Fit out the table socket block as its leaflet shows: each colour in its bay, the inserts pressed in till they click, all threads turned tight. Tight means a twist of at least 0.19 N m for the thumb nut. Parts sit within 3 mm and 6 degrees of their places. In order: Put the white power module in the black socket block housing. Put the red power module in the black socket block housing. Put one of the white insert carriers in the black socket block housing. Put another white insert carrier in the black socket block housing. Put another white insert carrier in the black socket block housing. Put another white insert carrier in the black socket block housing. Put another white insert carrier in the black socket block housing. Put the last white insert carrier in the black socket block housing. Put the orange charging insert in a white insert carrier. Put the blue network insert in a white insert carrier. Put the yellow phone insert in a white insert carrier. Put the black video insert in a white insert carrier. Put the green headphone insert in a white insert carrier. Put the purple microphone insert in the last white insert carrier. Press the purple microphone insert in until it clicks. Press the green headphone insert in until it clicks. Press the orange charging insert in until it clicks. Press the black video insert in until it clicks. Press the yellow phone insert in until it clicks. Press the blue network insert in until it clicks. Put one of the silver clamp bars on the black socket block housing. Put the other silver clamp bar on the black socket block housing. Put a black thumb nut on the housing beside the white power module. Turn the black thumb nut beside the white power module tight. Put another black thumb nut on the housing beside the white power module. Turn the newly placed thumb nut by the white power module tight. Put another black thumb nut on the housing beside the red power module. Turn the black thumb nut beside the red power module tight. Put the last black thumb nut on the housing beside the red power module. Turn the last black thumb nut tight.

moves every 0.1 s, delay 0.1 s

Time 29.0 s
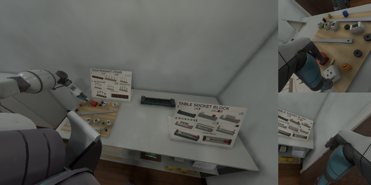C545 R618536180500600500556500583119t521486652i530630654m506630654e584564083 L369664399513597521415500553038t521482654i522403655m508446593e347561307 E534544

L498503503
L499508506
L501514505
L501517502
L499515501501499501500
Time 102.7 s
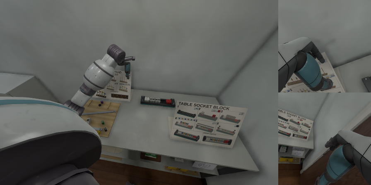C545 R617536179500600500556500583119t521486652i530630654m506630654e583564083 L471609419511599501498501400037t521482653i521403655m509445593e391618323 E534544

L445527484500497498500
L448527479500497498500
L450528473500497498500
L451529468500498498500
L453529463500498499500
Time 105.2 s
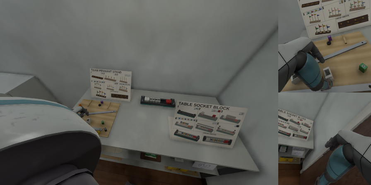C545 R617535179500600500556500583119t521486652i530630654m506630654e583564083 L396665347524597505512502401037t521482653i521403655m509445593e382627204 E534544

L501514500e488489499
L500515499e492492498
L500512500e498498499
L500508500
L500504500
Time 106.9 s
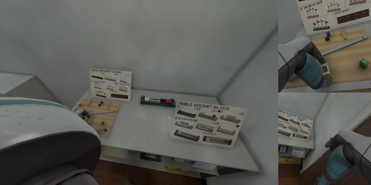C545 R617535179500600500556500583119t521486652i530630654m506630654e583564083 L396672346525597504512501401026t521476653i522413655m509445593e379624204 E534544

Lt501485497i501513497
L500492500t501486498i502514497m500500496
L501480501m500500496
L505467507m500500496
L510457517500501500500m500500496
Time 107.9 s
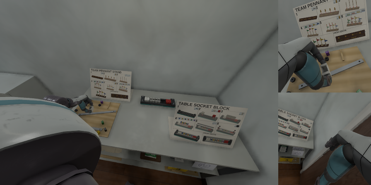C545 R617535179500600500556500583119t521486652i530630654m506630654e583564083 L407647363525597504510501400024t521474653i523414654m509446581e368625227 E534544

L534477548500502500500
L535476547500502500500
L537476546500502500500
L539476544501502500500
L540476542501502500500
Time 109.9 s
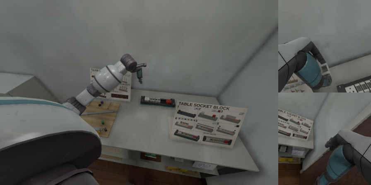C545 R617535179500600500556500583119t521486652i530630654m506630654e583564083 L508622416525597499493500400024t521474653i523414654m509445579e402616333 E534544

L552532483500502500500
L552533482501502500500
L551533481501502499500e534519494
L548532482500502499500
L543530483500502500500
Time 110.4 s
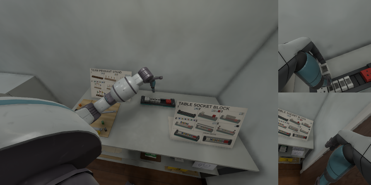C545 R617536179500600500556500583119t521486652i530630654m506630654e583564083 L539642406525597498489501401024t521474653i523414654m509445579e426630330 E534544

L537528484
L529525488
L519521492501501499500
L509516495
L503509498
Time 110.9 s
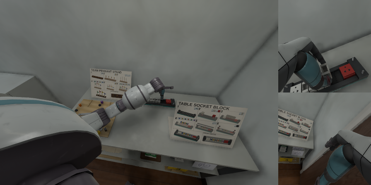C545 R617536179500600500556500583119t521486652i530630654m506630654e583564083 L555655400525597497486501401024t521474653i523414654m509445579e436636326 E534544

L501504500
hold
hold
hold
L500506500
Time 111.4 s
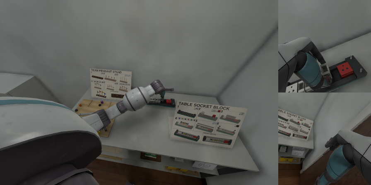C545 R617536179500600500556500583119t521486652i530630654m506630654e583564083 L556657400526597498486501401024t521474653i523414654m509445579e437636326 E534544

L500512500500499500500
L500515500e499502498
L500514500500499500500
L500512500
L500510500
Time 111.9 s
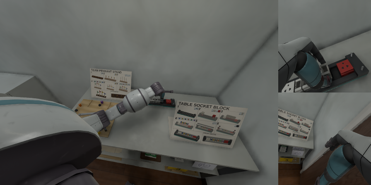C545 R617535179500600500556500583119t521486652i530630654m506630654e583564083 L555664400525597498488501401024t521474653i523414654m509445579e436638324 E534544

L500508500
L500509500
L500509500
L500507500
L500504500
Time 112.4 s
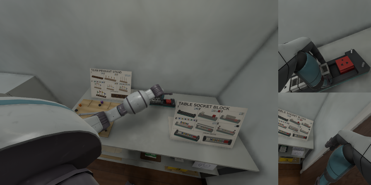C545 R617535179500600500556500583119t521486652i530630654m506630654e583564083 L556668400525597498488501401024t521474653i523414654m509445579e436639323 E534544

hold
hold
L500501500500499500500t501493499i501507499
Lt500501500i500501500
Li500499500
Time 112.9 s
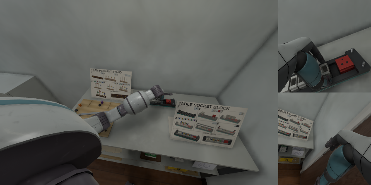C545 R617535179500600500556500583119t521486652i530630654m506630654e583564083 L556669400526597498489501401024t521474653i523413655m509445579e436639322 E534544

Lt500501500
Lt500501500
L500499500t500502500i500499500
L500490500t500506500i499495500m500500501
L497479501500501500500t500509500i499490500m500501506
L484469502500503501500t500505500i499493500m500500507
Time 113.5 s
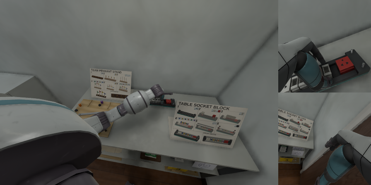C545 R617535179500600500556500583119t521486652i530630654m506630654e583564083 L555664400526597498488501401034t521480653i522407655m509445581e436638323 E534544

L468466504500505502500t500501500m500500508e470483513
L453470505500507502500m500500507e454479511
L443477506500508502500m500500506e444476506
L439483506499509502500
L439483506499509502500
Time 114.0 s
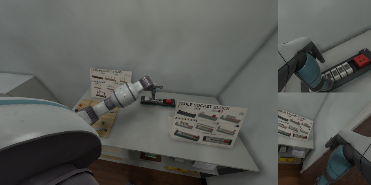C545 R617536179500600500556500583119t521486652i530630654m506630654e583564083 L533651402522598496477501403037t521482653i521403655m509446592e418630327 E534544

L438485504500509502500
L438485503500510502500
L438485502500510502500
L438486501500509502500
L443488499500509501500
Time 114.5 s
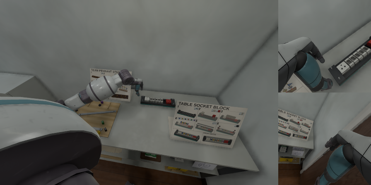C545 R617536179500600500556500583119t521486652i530630654m506630654e583564083 L500643403517598494460501408037t521482653i521403655m509445593e385611324 E534544

L450490498500508501500
L455493497500507502500
L459497496500506502500e470468483
L461501495500506501500e480496474
L459504494500507501500e489524464
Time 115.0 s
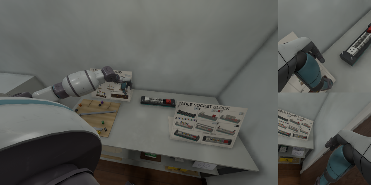C545 R618536180500600500556500583119t521486652i530630654m506630654e583564083 L474640402513599494448501415037t521482653i521403655m509445593e361588316 E534544

L451506491500508502500e497546452
L443507487500509502500e498543448
L439510483501509502500e491521451
L439510482501510503500e485505455
L441509480501510503500
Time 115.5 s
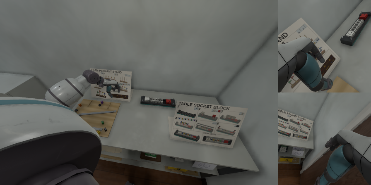C545 R617535179500600500556500583119t521486652i530630654m506630654e583564083 L445643395510599494435502424037t521481653i521403655m509445593e357604291 E534544

L442510477500510503500
L443509475501510502500
L443509474501509502500
L444509472501509502500
L445509470500510502500
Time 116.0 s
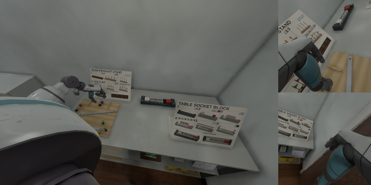C545 R617536179500600500556500583119t521486652i530630654m506630654e583564083 L414648382505600497422502437037t521481653i521403655m509445593e351605267 E534544

L445510468500510502500
L446510467501509502500
L447510466501509502500
L449510466501509502500
L452512468500509502500
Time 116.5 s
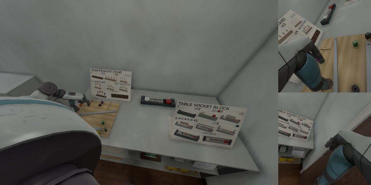C545 R617536179500600500556500583119t521486652i530630654m506630654e583564083 L384653364502600500412502452037t521481653i521403655m509445593e350605246 E534544

L458515472500508501500
L468519478500506501500
L478521484500504501500
L488519492
L496514497
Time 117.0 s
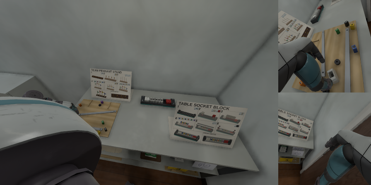C545 R617536179500600500556500583119t521486652i530630654m506630654e583564083 L366662352500600502407501462037t521481653i521403655m509445593e351605235 E534544

L500508499
hold
hold
L500501500
L500506501500501500500
L500512501e499499502
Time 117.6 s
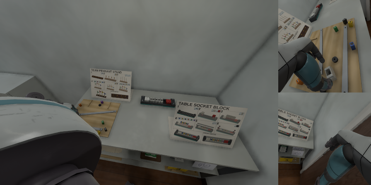C545 R617536179500600500556500583119t521486652i530630654m506630654e583564083 L365665352500600501407500462037t521481653i521403655m509445593e351606235 E534544

L500515500e500500501
L500515500e502504503
L501511501e503505501
L500508499e501502501
L500504499e501502501
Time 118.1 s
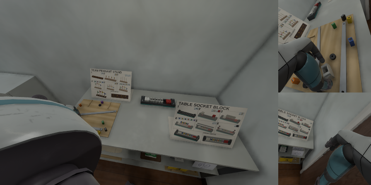C545 R618536180500600500556500583119t521486652i530630654m506630654e583564083 L366671353500600501407501463037t521481653i521403655m509445593e352607236 E534544

hold
hold
hold
Lt500497500i500504500
Lt500495500i501505500
Li501505500
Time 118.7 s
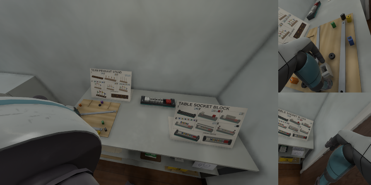C545 R617536179500600500556500583119t521486652i530630654m506630654e583564083 L366672352500600501407500463033t521479653i521406655m509445593e352607236 E534544

Lt500496500i501505500
Lt500497500i500505500
Lt500497500i500505500
Lt500496500i500505500
Lt500498500i500503500
Lt501493499i501507498m500500498
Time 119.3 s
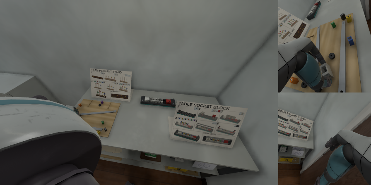C545 R617536179500600500556500583119t521486652i530630654m506630654e583564083 L366672352500600501407500463026t521475653i522412655m509445593e352607236 E534544

Lt501488498i502512497m500501496
L500495500t501486498i502513497
L500484500t501485497i502514497m500500496
L506471504500499500500m500500496
L516460510500498500500m500500496
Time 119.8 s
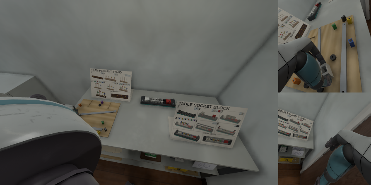C545 R617535179500600500556500583119t521486652i530630654m506630654e583564083 L367666353500600502407501462023t521474653i523414654m509446587e351605236 E534544

L529461518499496500500m500500496
L542471527499493500500
L551483532500492500500m500500496
L554490534500491500500
L555493533500491499500m500499497
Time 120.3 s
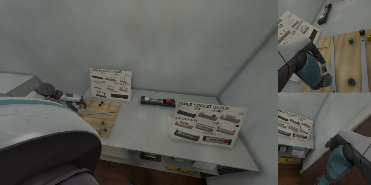C545 R617536179500600500556500583119t521486652i530630654m506630654e583564083 L386652365499600500412499453023t521474653i523414654m509446581e349604243 E534544

L556493532501491499500e501502533
L556493531501491500500e502502534
L557493530501491500500e505504538
L558493529501490499500e507505538
L559494527501490499500e508503540
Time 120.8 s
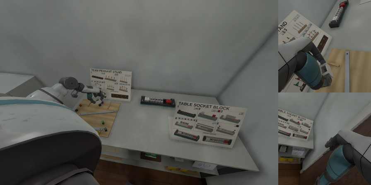C545 R617536179500600500556500583119t521486652i530630654m506630654e583564083 L420648383499600499423499436024t521474653i523414654m509445579e351605268 E534544

L560493525502491499500
L560494523502491500500
L560493521501491500500
L560493518501491499500
L558494515501491499500e519499544
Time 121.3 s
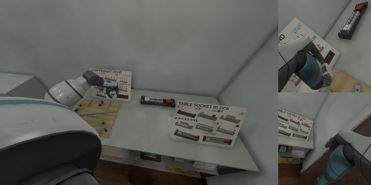C545 R617536179500600500556500583119t521486652i530630654m506630654e583564083 L452644395499600499435499424024t521474653i523414654m509445579e358604293 E534544

L554496512501492499500e520499541
L550497511501492499500e525507536
L549500509501492500500e533519531
L551501507501493500500
L554503506501493499500
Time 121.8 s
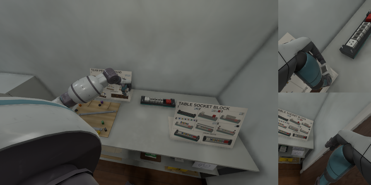C545 R617535179500600500556500583119t521486652i530630654m506630654e583564083 L480642400500600500447499415024t521474653i523414654m509445579e374610313 E534544

L559506505501492499500
L563508502501491500500
L565509500501491500500
L565510499501491500500
L564511498501491500500
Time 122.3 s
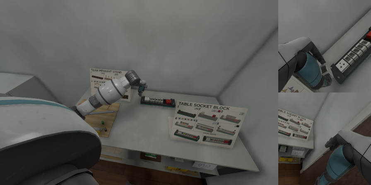C545 R617535179500600500556500583119t521486652i530630654m506630654e583564083 L514646402500600500463500407024t521474653i523414654m509445579e407627324 E534544

L564511496501491500500
L563511495501491500500
L562510494501491500500
L558510494501492500500
L552510494501493501500
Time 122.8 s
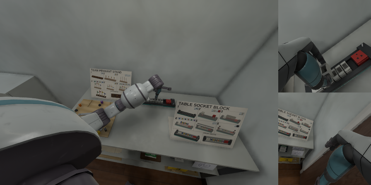C545 R617535179500600500556500583119t521486652i530630654m506630654e583564083 L545651400501600500477500403024t521474653i523414654m509445579e436635327 E534544

L542510495500494501500
L531510496500495500500
L519510497e516500498
L509508498
hold
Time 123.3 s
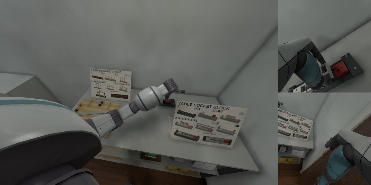C545 R617536179500600500556500583119t521486652i530630654m506630654e583564083 L563656398500600500486500401024t521474653i523414654m509445579e458637326 E534544

L500503499
hold
hold
L500506501501499500500
L500512501
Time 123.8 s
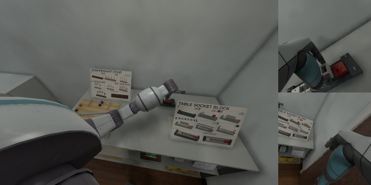C545 R617536179500600500556500583119t521486652i530630654m506630654e583564083 L563657398500600501486501401024t521474653i523414654m509445579e457638326 E534544

L500515501500499500500
L500513502500499500500
L500512501500499500500
L500510500
L500509500
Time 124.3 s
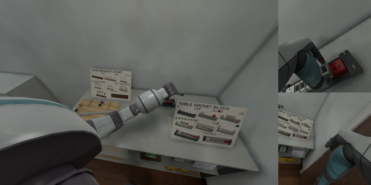C545 R617536179500600500556500583119t521486652i530630654m506630654e583564083 L563665399500600501488501401024t521474653i523414654m509445579e458639323 E534544

L500509501
L499509500
L499507500
L500504500
hold
